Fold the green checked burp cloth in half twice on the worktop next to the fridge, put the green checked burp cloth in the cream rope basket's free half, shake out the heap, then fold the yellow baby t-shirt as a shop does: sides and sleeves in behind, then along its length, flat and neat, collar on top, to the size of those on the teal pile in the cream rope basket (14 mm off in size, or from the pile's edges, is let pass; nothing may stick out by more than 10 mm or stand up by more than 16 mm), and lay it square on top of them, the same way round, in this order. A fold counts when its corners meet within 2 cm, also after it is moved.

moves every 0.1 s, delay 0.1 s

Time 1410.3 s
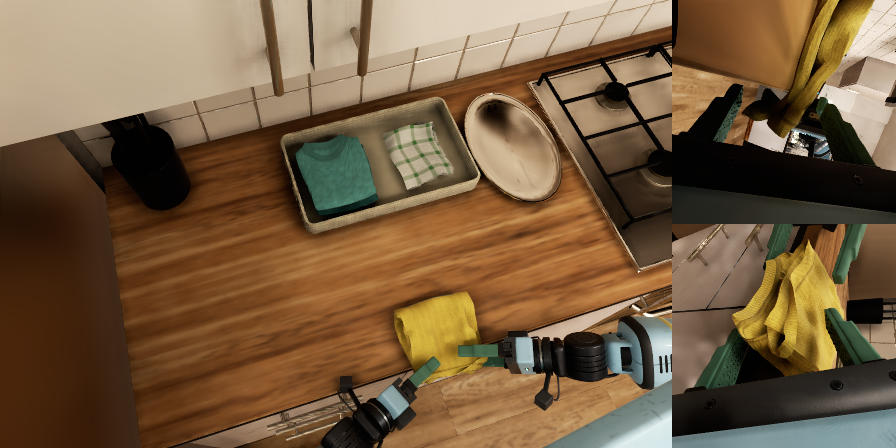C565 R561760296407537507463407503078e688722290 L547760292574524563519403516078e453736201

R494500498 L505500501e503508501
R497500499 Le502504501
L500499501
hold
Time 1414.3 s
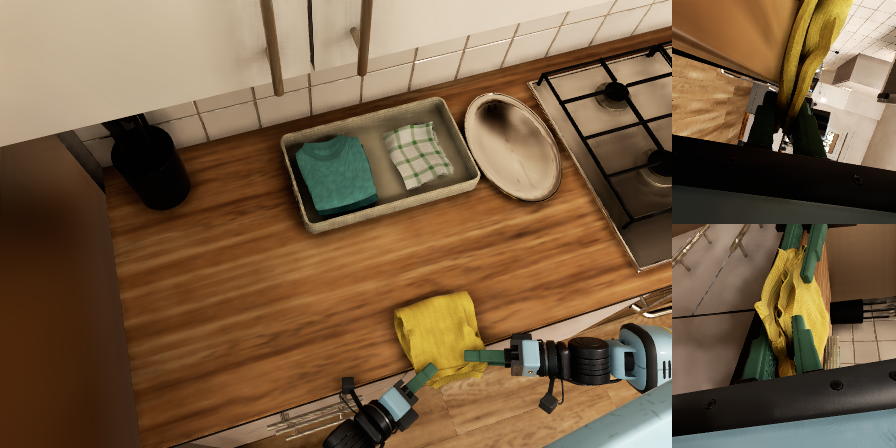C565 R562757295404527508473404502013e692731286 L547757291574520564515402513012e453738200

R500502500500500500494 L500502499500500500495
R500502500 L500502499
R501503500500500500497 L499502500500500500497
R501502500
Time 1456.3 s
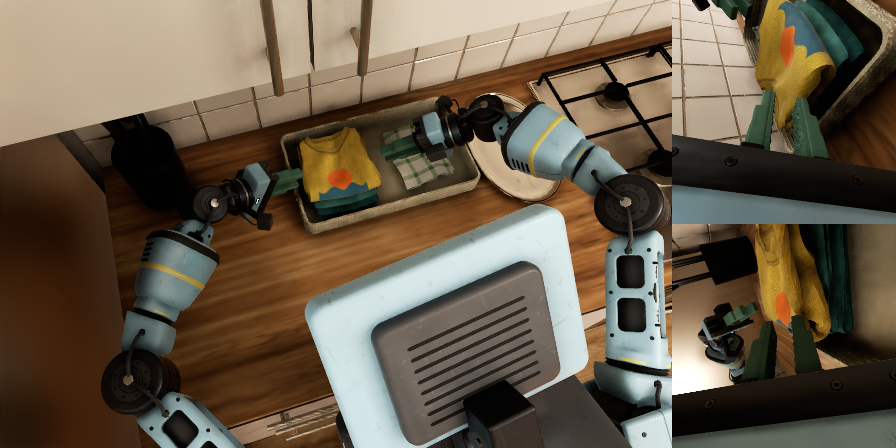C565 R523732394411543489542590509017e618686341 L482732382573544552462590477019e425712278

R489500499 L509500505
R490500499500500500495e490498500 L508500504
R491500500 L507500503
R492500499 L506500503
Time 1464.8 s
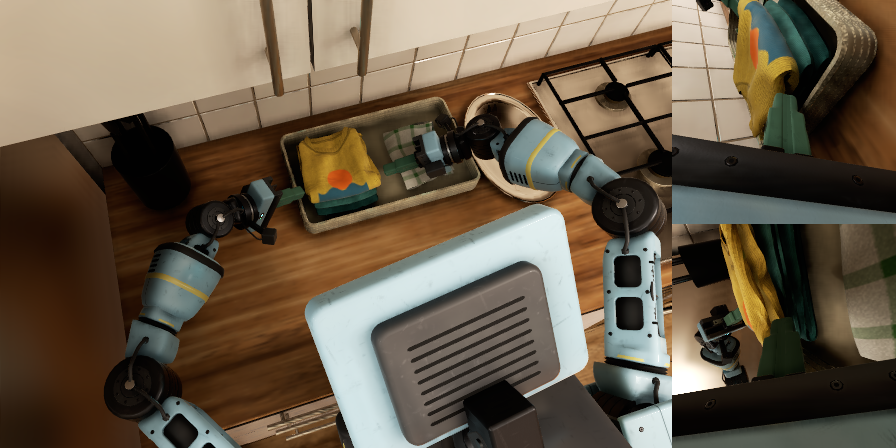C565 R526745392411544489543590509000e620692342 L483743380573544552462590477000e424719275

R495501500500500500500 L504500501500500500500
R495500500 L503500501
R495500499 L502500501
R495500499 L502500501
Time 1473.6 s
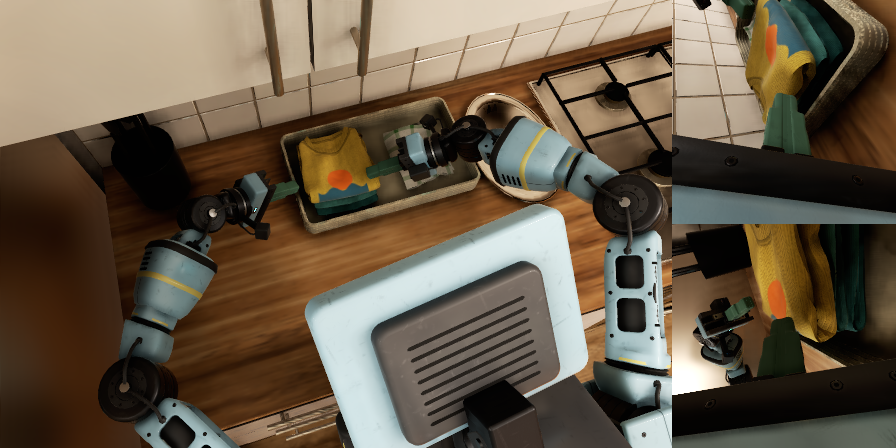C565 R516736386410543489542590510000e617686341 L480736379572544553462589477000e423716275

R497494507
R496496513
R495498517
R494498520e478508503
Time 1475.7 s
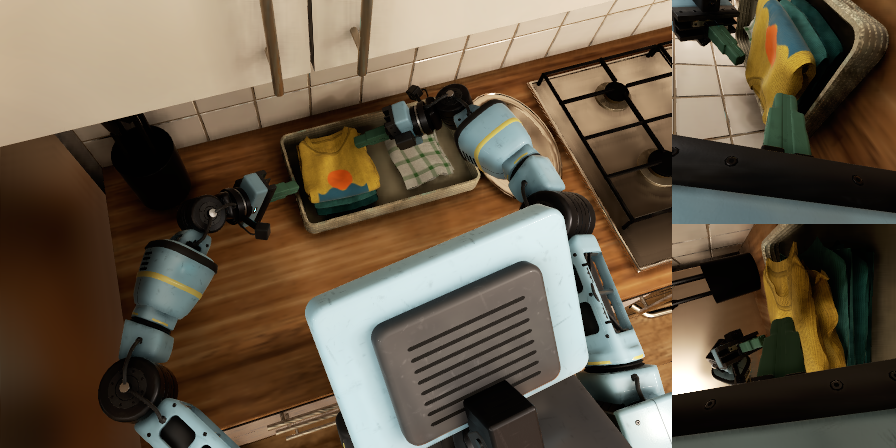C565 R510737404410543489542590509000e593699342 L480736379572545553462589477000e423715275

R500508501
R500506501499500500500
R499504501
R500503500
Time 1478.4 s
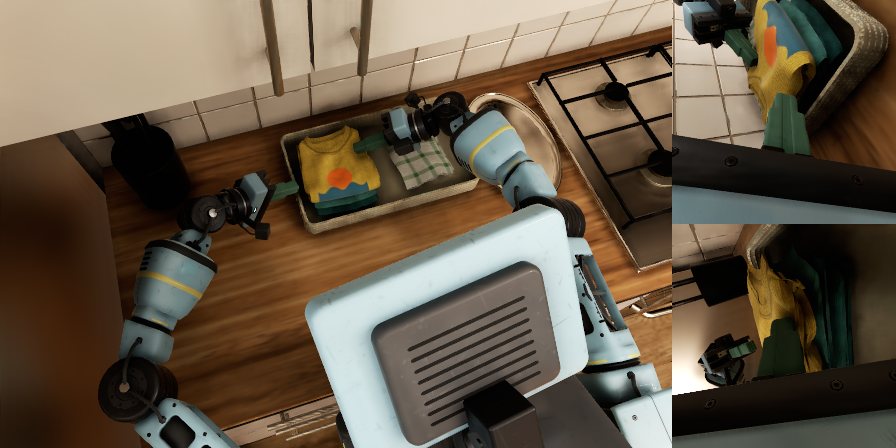C565 R510743405410543489542590509000e591705342 L480736379572545553462589477000e423715275

hold
R500502500
hold
hold
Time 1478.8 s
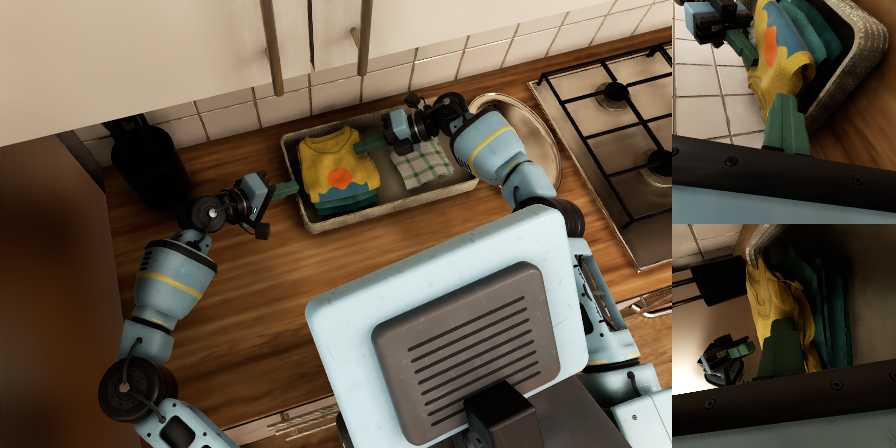C565 R510743405410543489542590509000e591705342 L480736379572545553462589477000e423715275

R500502500
hold
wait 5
R500496500
R500490500
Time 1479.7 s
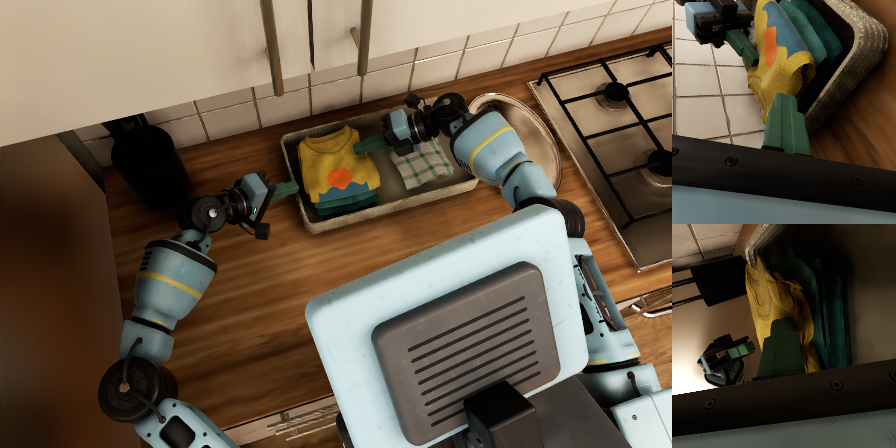C565 R510744405410543489542590509000e591706342 L480736379572545553462589477000e423715275

R500485500
R501484499501501500500
R502486498
R503489499
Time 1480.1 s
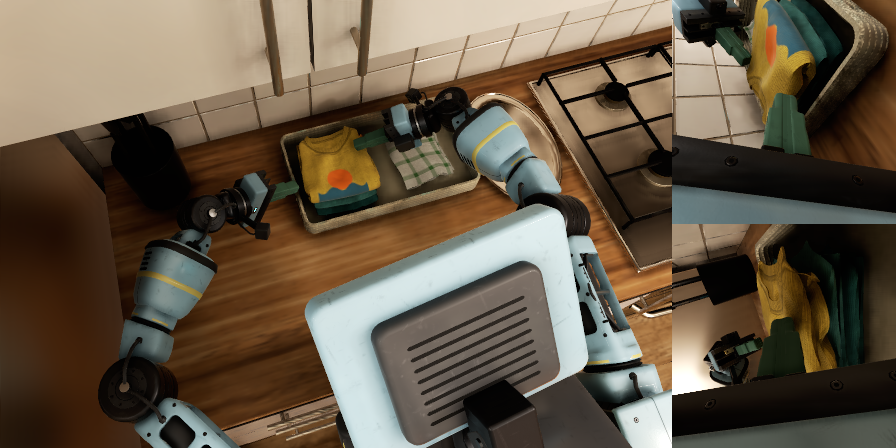C565 R510738404410543489542590509000e593701342 L480736379572544553462589477000e423715275

R508493501
R514495502500500499500
R517497502
R517499501
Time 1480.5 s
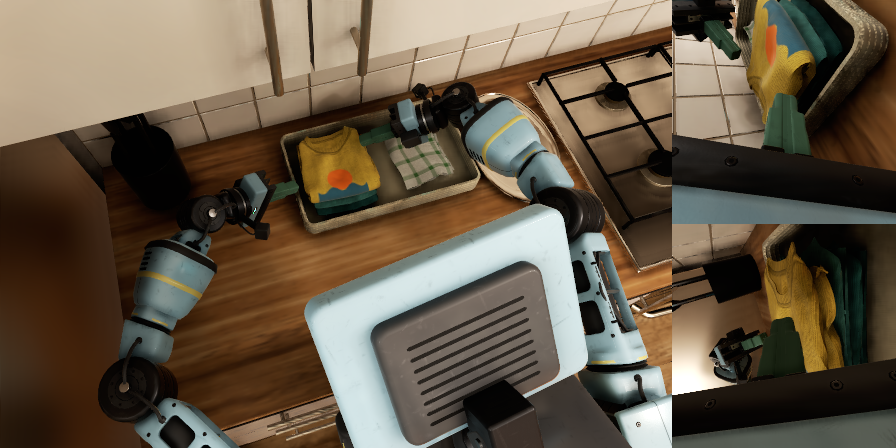C565 R514735405411544490543590509000e597696342 L480736379572544553462589477000e423715275

R517502501
R516504502e515503503
R514506502e514506503
R512507501e512505503
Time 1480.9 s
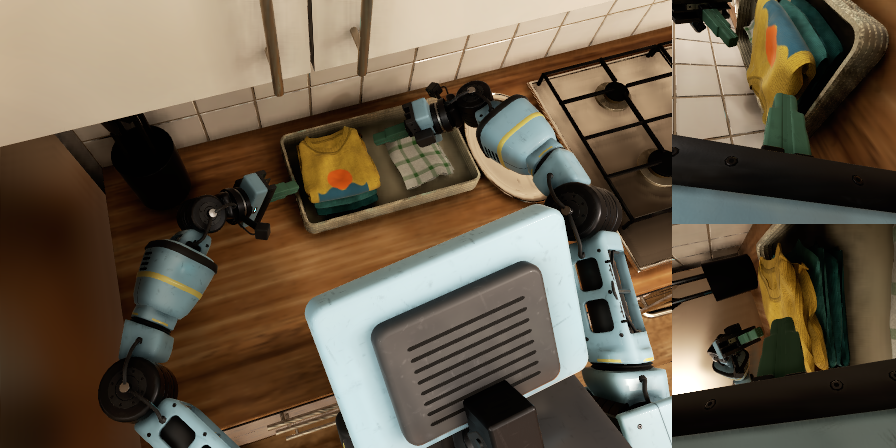C565 R520735405411544490543590509000e603695343 L480736379572544553462589477000e423716275

R508505500e508503502
R506504501e505504502
R503504501
hold
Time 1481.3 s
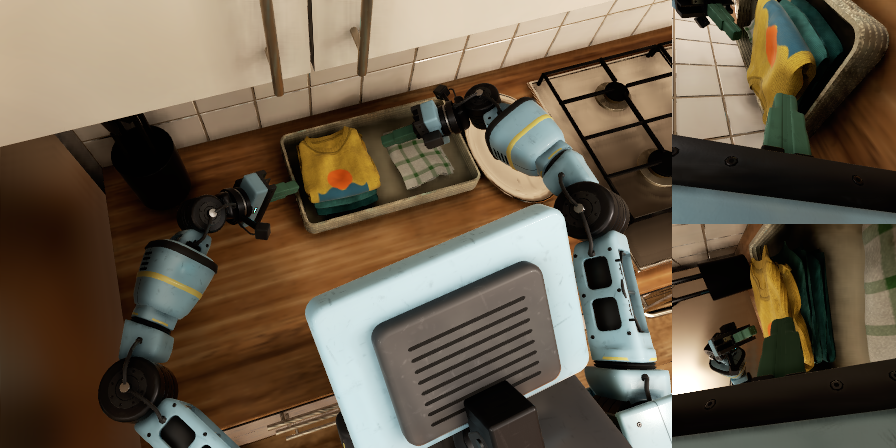C565 R525737406411544490543590509000e607697344 L480736379572544553462589477000e423716275

hold
hold
R499501502500501500500
R498503505500503500500
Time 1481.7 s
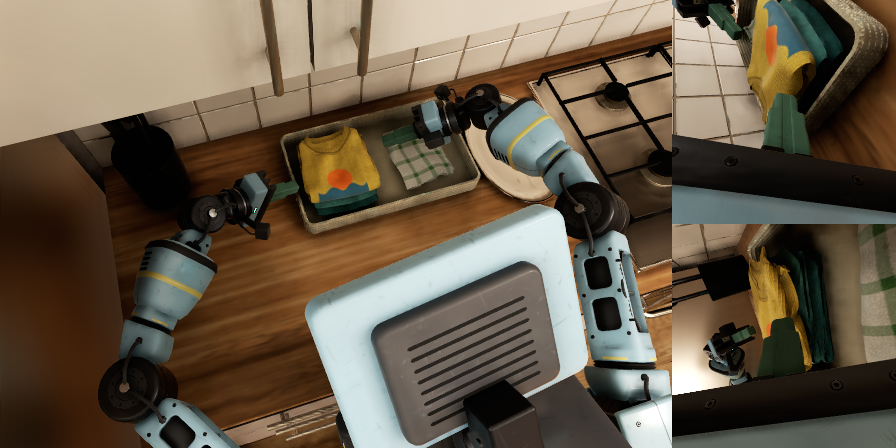C565 R525738406411544490543590509000e607697344 L480736379572545553462589477000e423716275

R497504508500505501500
R496505509501506501500
R496506509501507501500
R496505509501507501500
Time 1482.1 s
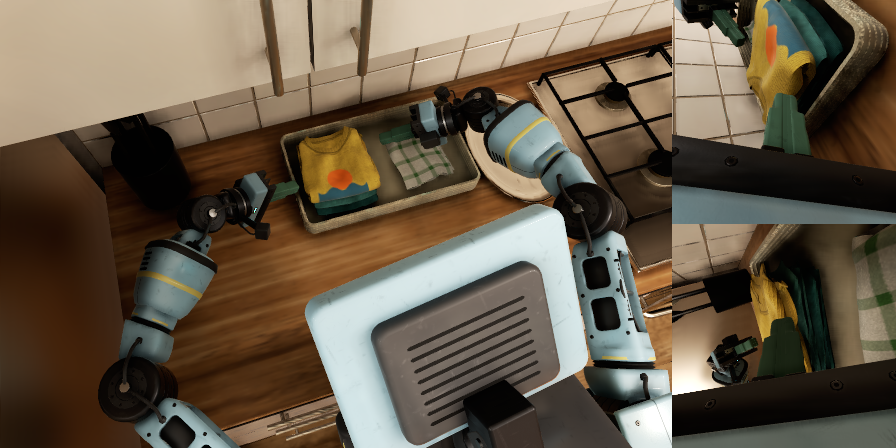C565 R523740409410543497543590506000e607698344 L480736379572545553462589477000e423716275

R496505508501507501500
R495505507501506501500
R494505507501504500500
R492506506
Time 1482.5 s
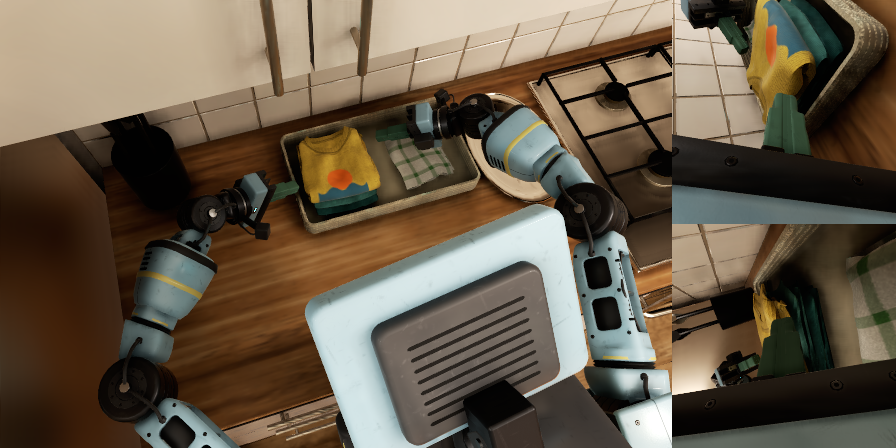C565 R522742413409542506542591503000e608699344 L480736379572545553462589477000e423716275

R491506504
R491505502
R491502500
R492501499
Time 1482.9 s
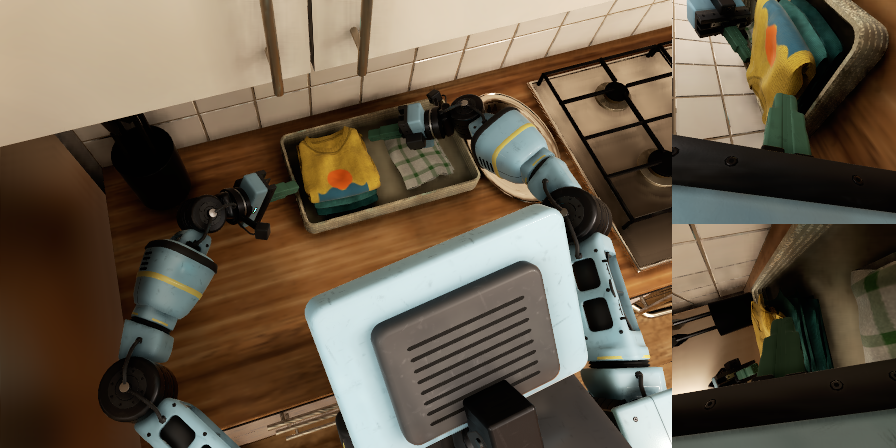C565 R518744414410542507542591503000e603702344 L480736379572545553462589477000e423716275

R491500498
R491500497
R491500497
R492499497
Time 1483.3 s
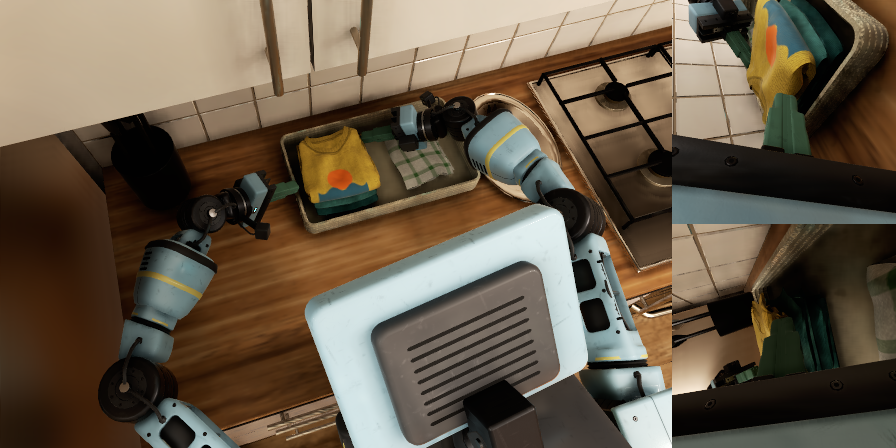C565 R514744413410542507542591503000e600703344 L480736379572545553462589477000e423716275

R494500498
R496500499
hold
hold
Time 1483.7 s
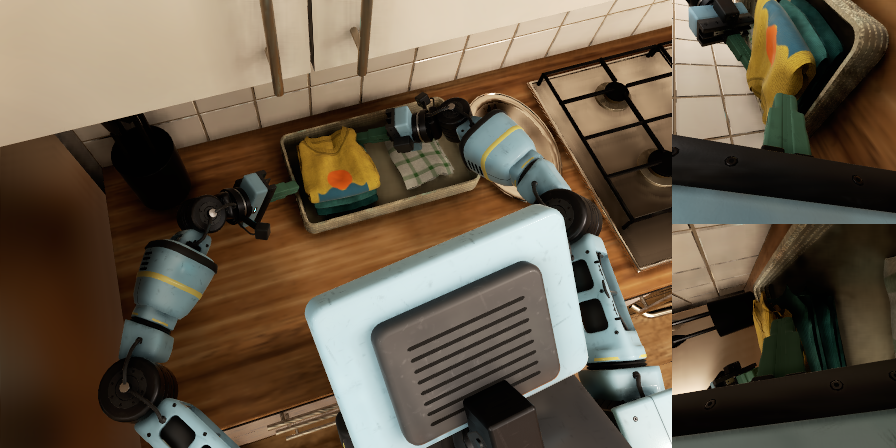C565 R511744413409542507542591503000e599703344 L480736379572545553462589477000e423716275

hold
hold
hold
R501500499
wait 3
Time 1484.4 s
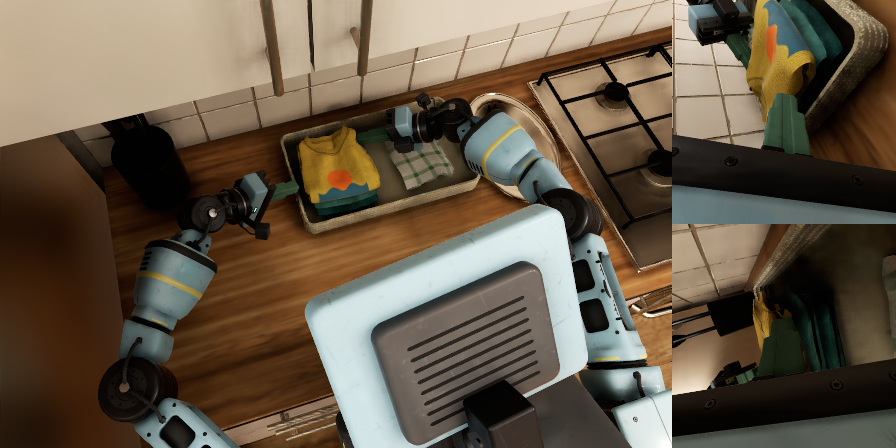C565 R512744412409542507542591503000e599702344 L480736379572545553462589477000e423716275

R504500501
R510500502 L500501500
R514500504500501501500 L500502500
R515500503500500501500 L499503500
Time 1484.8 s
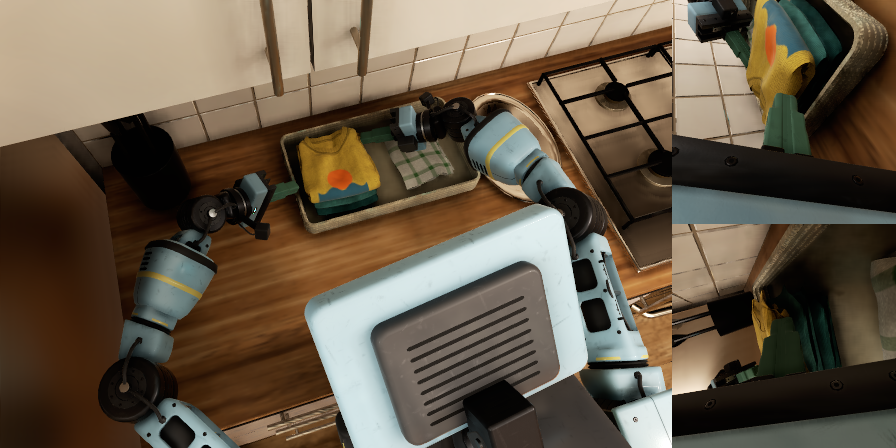C565 R515744413409542507542591503000e601702344 L480737379572545553462589477000e423716275

R513499500500497500500 L499503500
R510499495499494499500 L500504500
R510499488499491499500 L500505500
R510498482498490499500 L500505500
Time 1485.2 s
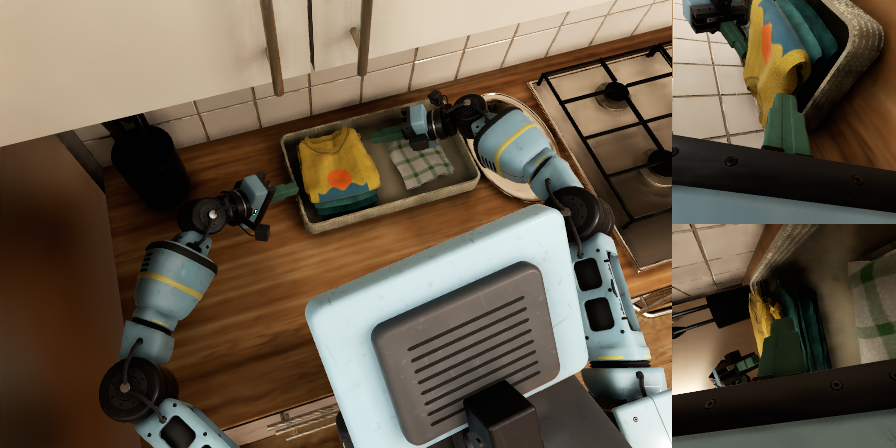C565 R520744412409542502542591505000e604702344 L480738379572544553462589477000e423716275

R509498480498491499500 L500504500
R507499481499493499500 L500505500
R505499483 L501505500
R504500483500498500500 L501504500
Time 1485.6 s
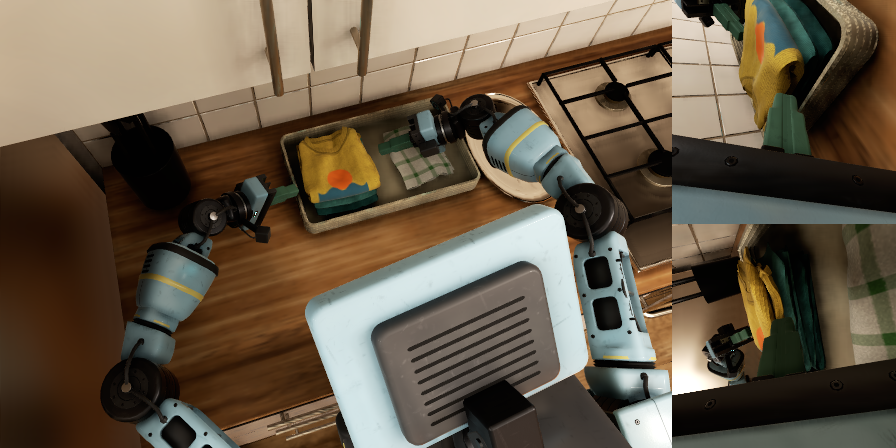C565 R523743405410543491542590508000e608700344 L480740379572544553462589477000e423718275

R504500483500499500500 L502504500
R504501483 L502504501
R502500485 L502503501
R501501487 L501503501
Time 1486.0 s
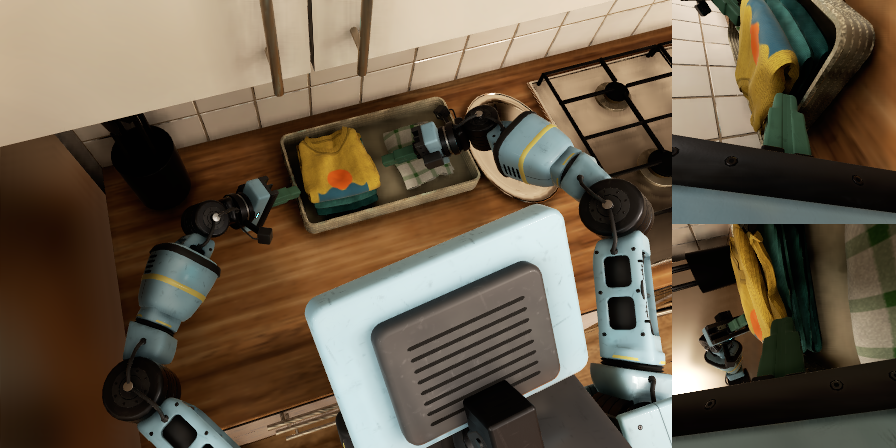C565 R525744396410543490542590509000e616694343 L481742380573545553462589477000e424718275

R501501490 L501502500
R500501493 L501501500
R500500496
hold
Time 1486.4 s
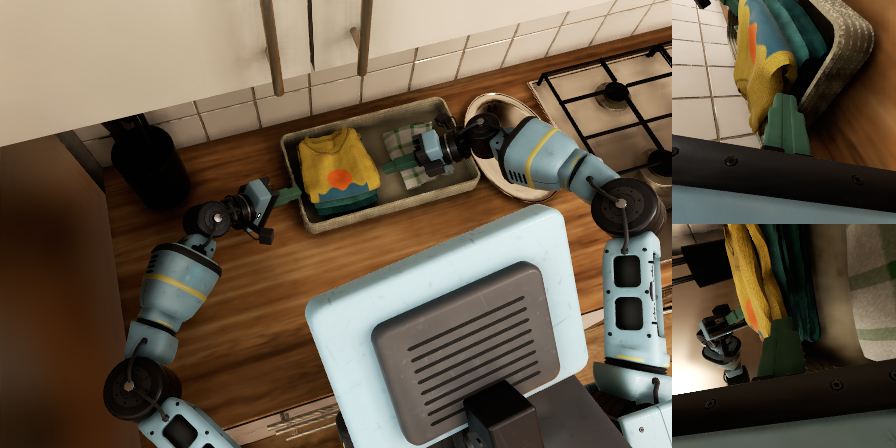C565 R525744392410543490542590509000e620692342 L481743380572544553462589477000e424719275

hold
hold
R498500500 L501501500
R496499499 L503501501500501500500
R494499497 L505502501
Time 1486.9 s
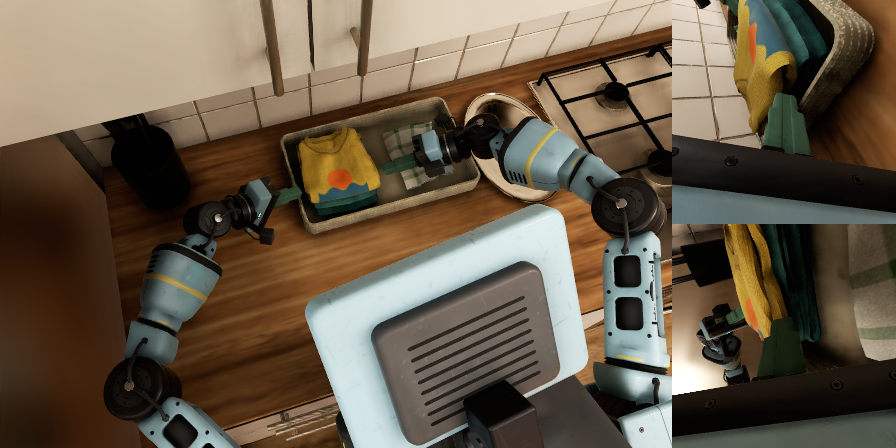C565 R525744392410543490542590509000e620692342 L482743380572544553462589477000e424719275

R493499496499500500500 L506501501
R493499497 L507501501
R493500497 L506500501
R493500497 L505500501
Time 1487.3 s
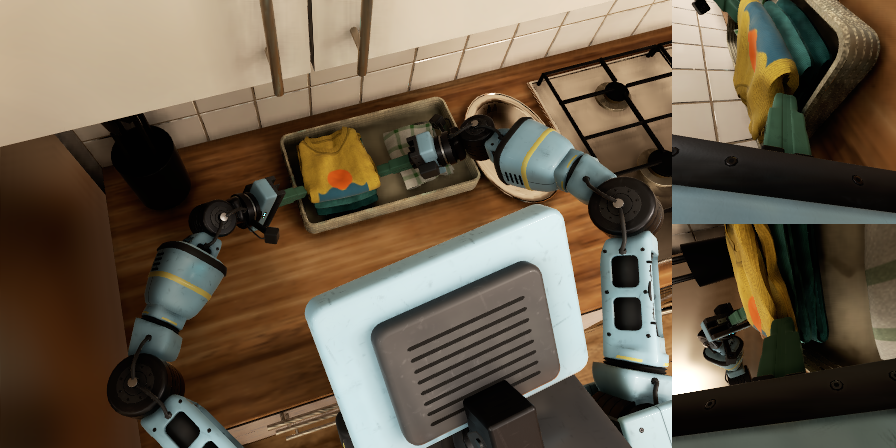C565 R522743391410543489542590508000e618691342 L484744380573545552462589477000e425719276

R494500498 L505500501
R496500499 L504500501
R497500499 L502500501e501497502
Le500497500
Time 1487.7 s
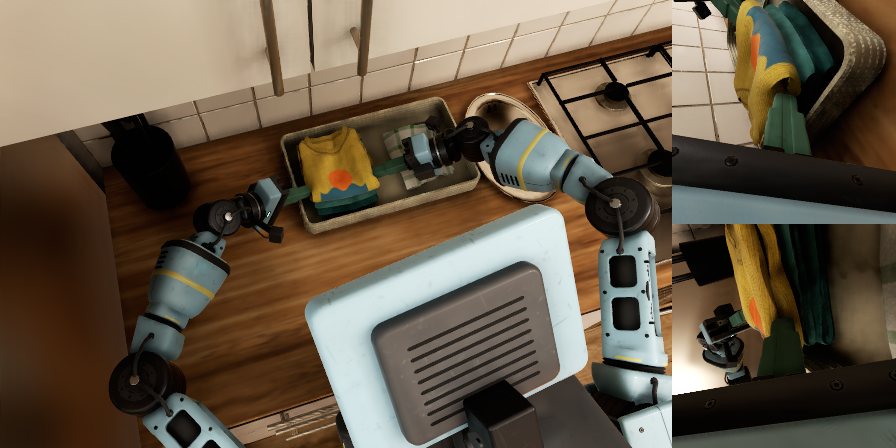C565 R520743390410543489542590508000e617691342 L486744381573545552462589477000e425719277

L500500500
hold
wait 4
R502501501 L498500500
R505501502 L497500499
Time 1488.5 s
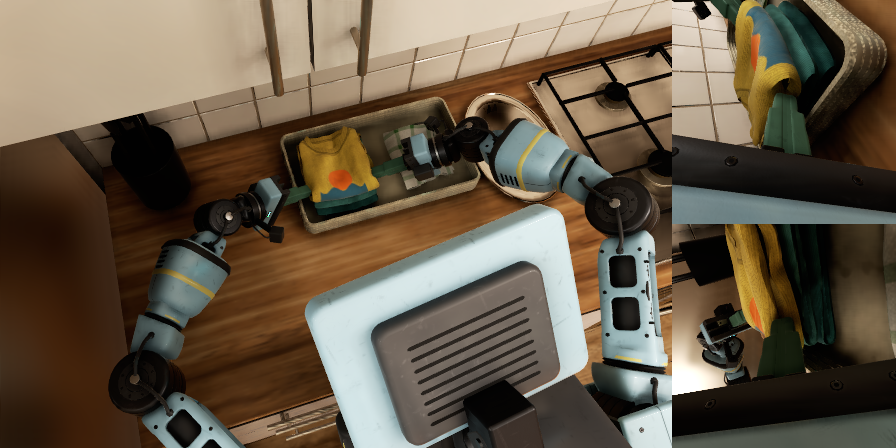C565 R519743390410543489542590508000e617691342 L486744381573545552462589477000e425718277

R507500502 L495500499
R509500503501500500500 L494499498
R509500503 L493499498500499499500
R509500503 L493498498
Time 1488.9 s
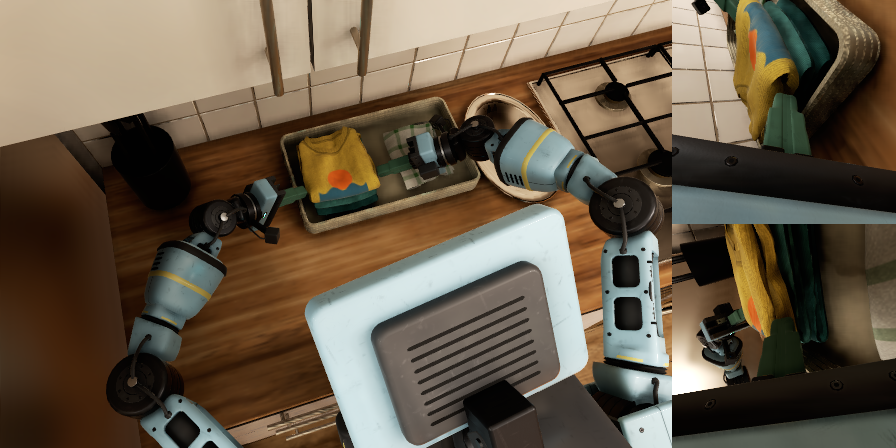C565 R523743391410543490542590509000e619691342 L484743380573544552462590477000e425719276

R508499503 L493498499500500500500
R507498503 L493497499
R505498502 L495498499
R503499501 L497498499
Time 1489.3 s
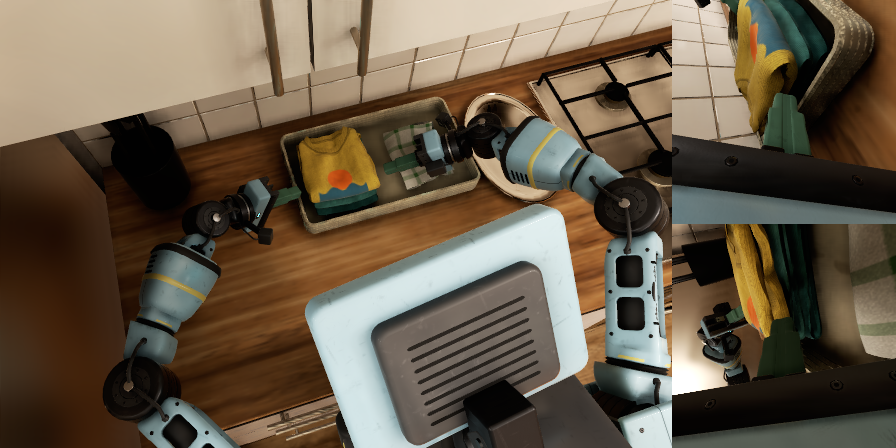C565 R526743392410543489542590509000e621691342 L481743379573544552462590477000e424718275

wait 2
R500500500
hold
R500499500 L500499500
R501495500 L500495500
R502489500 L499490500
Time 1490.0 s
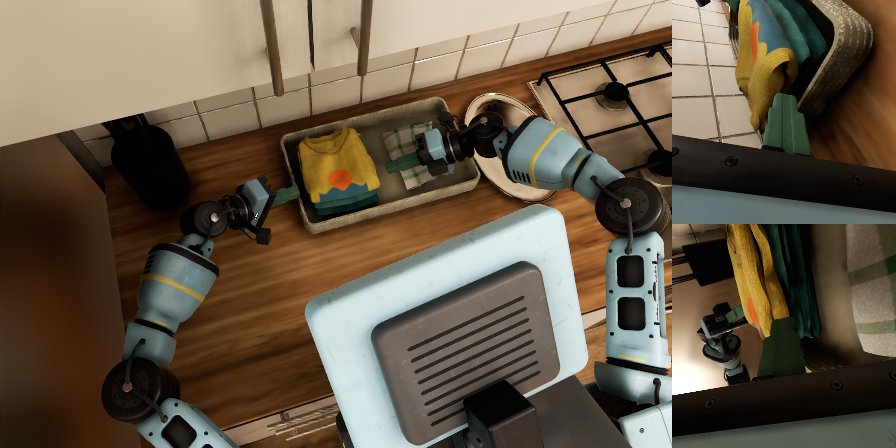C565 R527743392410543489542590509000e621691342 L480742379573544552462590477000e423718275

R503484500 L499485499
R503480500500500500510 L499482499500500500510
R503478500 L500480499
R503478499500500499527 L500479498500500500532
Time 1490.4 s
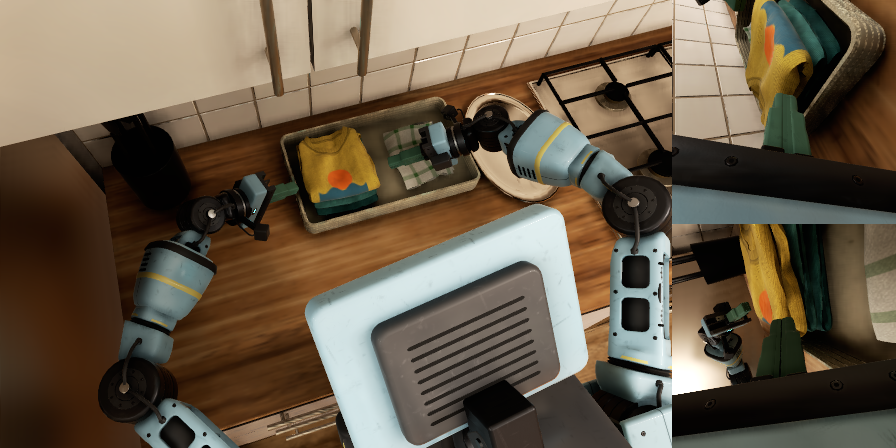C565 R528736392410543489542590509006e622687341 L480736379573544552462590477002e423715275

R503479497 L501479498
R504479496500500500540e502484494 L502479497500500500540
R504479496500500501533e501482493 L503479496500500500532
R503479495500500500540e501482492 L503479496500500500540
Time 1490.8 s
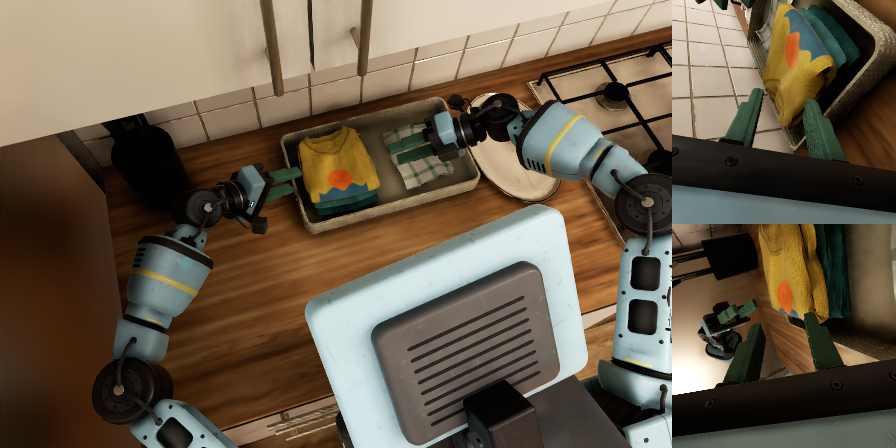C565 R529727391411544490543590509047e624681338 L481727378573544552462590477048e423711274

R502481494500500500534e500484493 L504481497500500500534
R502485494500500500534e500487494 L504486498500500500533
R502488496e500489495 L504488499
R502492497 L503492499
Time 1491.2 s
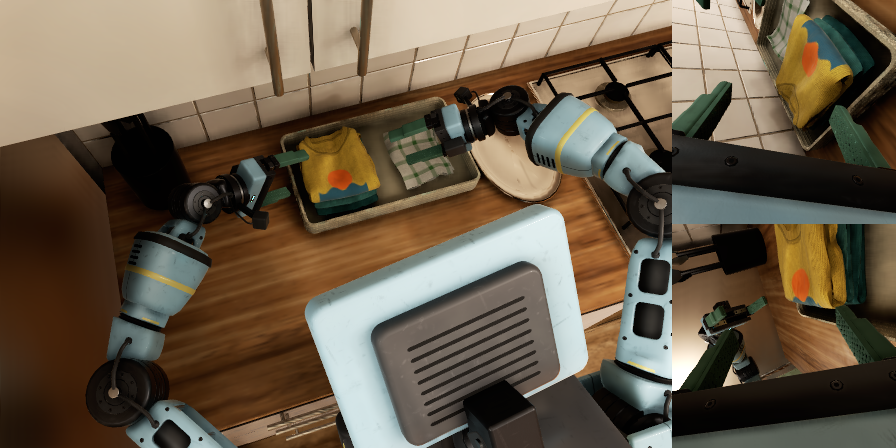C565 R531718389411544490543590509105e624674335 L482718377573544553462590477105e422707274

hold
hold
L500500500
hold
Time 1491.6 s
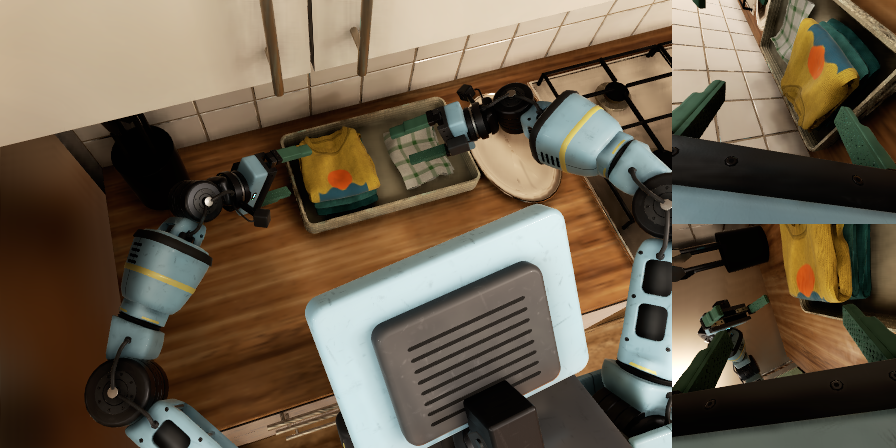C565 R531716388411544490543590509110e624672334 L483716376573544552462590477109e423705274

hold
B492500500
B477500500
B461500500
B450500501
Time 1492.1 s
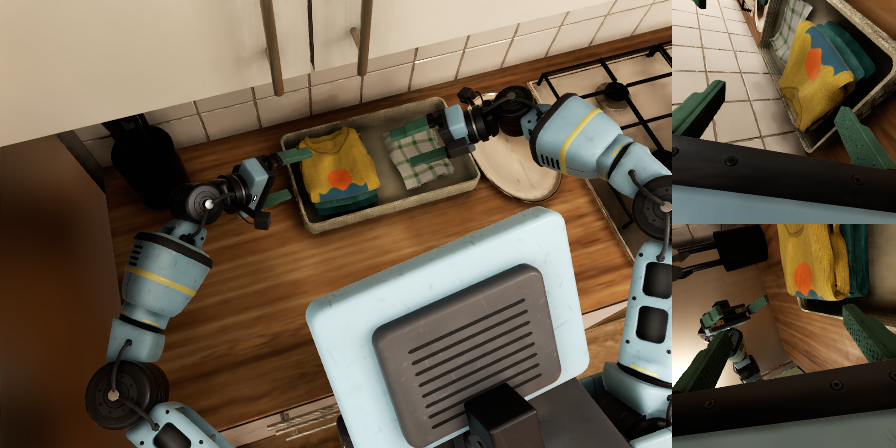C565 R532717386411544489543590509110e625672330 L484717374573544552462590477109e424705270

R501496496500500500500 B446500501
R500500500 B447500501
B454500500
B465500500
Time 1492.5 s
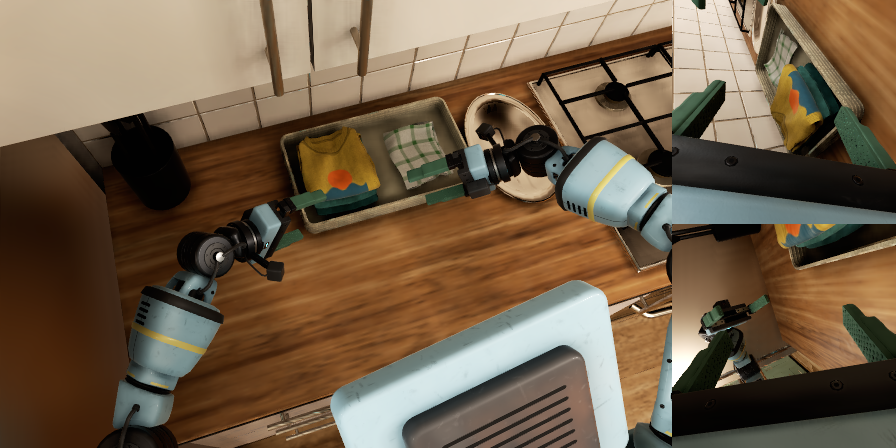C565 R538716362411544489543590509110e631672308 L490716350573544553462590477109e430705248

B480499500
hold
hold
hold
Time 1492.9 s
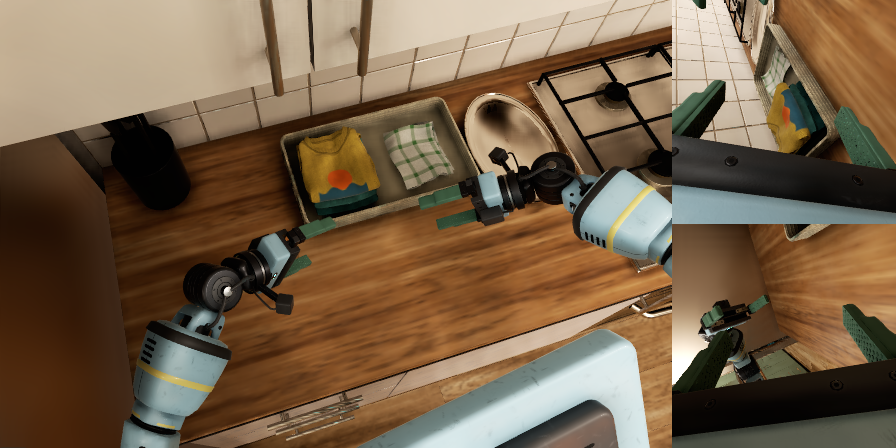C565 R542716352411544489543590509110e635672298 L494716340573544553462590478109e433705238

hold
hold
hold
hold
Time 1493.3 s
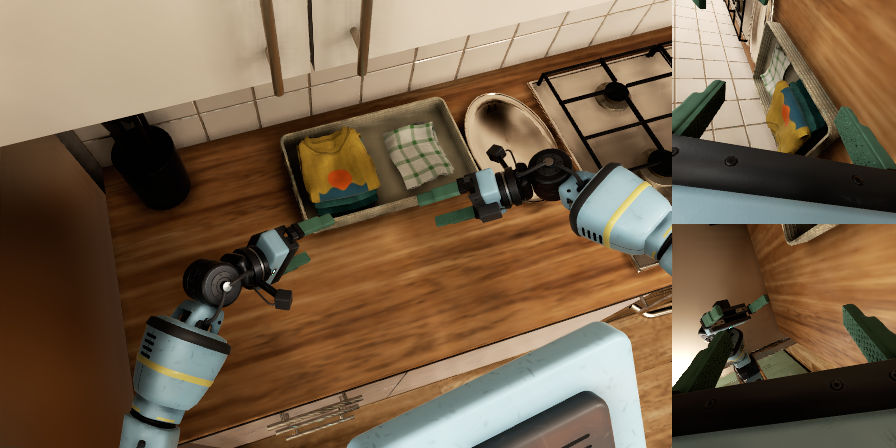C565 R541716353411544489543590509110e635672299 L493716341573544553462590477109e433705238

hold
hold
hold
hold
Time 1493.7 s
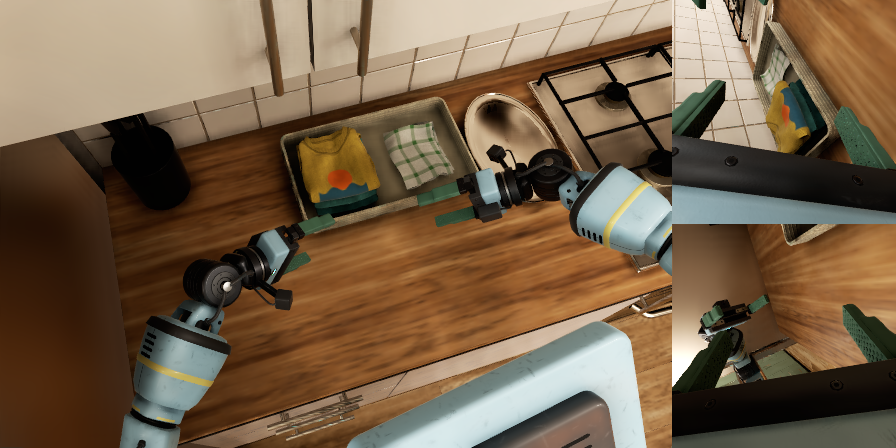C565 R542716353411544489543590509110e635672299 L493716341573544553462590477109e433705238

hold
hold
hold
hold
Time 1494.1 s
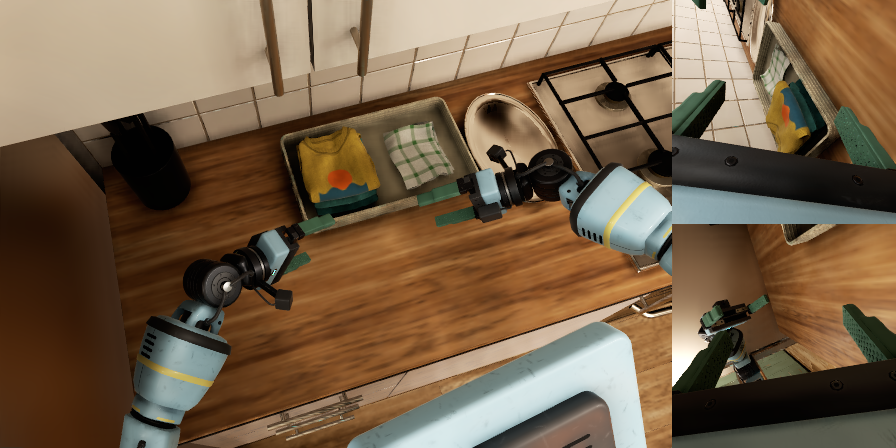C565 R542716353411544489543590509110e635672299 L493716341573544553462590477109e433705238

hold
hold
hold
hold
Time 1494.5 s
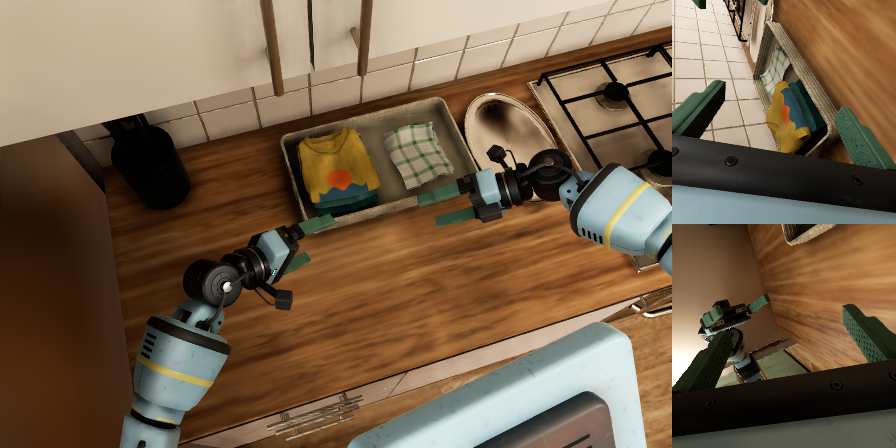C565 R542716353411544489543590509110e635672299 L493716341573544553462590477109e433705238

done
